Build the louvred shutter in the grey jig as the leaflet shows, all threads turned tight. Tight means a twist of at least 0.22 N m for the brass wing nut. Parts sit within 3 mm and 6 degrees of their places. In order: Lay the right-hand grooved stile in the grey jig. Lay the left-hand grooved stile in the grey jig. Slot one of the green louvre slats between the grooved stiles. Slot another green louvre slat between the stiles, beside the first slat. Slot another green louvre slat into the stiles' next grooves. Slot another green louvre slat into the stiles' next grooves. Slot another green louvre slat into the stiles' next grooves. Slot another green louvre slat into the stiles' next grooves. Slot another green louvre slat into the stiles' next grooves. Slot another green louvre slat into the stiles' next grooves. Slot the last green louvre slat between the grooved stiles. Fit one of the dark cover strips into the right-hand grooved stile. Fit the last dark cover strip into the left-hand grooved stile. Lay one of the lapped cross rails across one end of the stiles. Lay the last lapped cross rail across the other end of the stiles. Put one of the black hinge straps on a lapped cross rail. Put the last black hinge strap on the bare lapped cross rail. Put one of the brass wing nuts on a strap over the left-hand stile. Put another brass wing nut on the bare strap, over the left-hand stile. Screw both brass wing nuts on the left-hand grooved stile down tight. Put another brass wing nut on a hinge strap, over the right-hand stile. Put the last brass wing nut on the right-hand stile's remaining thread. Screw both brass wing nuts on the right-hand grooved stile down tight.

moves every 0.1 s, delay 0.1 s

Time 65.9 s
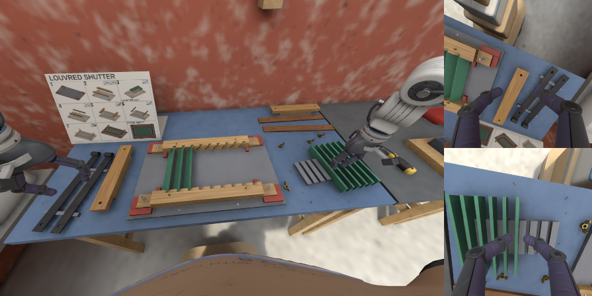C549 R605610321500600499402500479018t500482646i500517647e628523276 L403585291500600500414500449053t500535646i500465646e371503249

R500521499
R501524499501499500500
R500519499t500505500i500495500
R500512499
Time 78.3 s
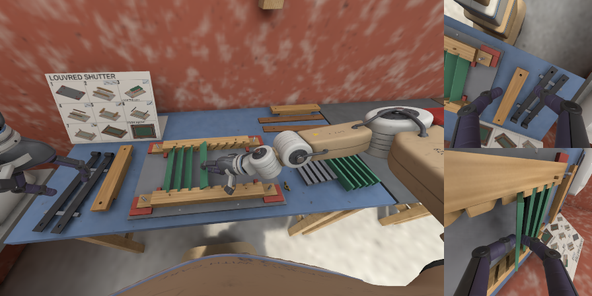C549 R486615321429563531433426494001t500491645i500509646e591554304 L403585291500600500414500449053t500535646i500465646e372503249

R489510498
R487512497
R490510498t500517491i500473484
R494506498500500500500t500506498i500490496
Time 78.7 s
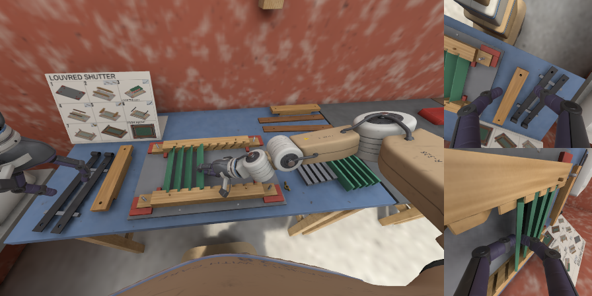C549 R482619321429563531433426494001t500491645i500509646e587557304 L403585291500600500414500449053t500535646i500465646e372503249

R497503498t500499500i500501500
Rt500497500i500503500
Rt500495500i500505500
Rt500494500i500506500
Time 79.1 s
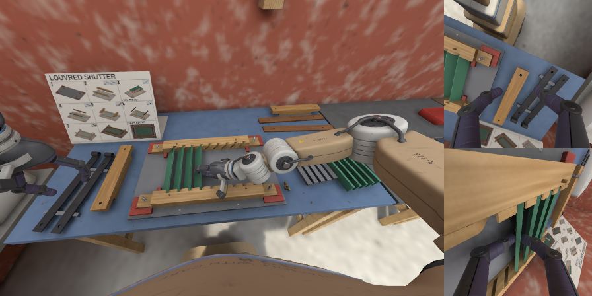C549 R481621321429563531433426494007t500488646i500511647e585559304 L403585291500600500414500449053t500535646i500465646e372503249

Rt500496500
Ri500502500
hold
R502498500
R508492500
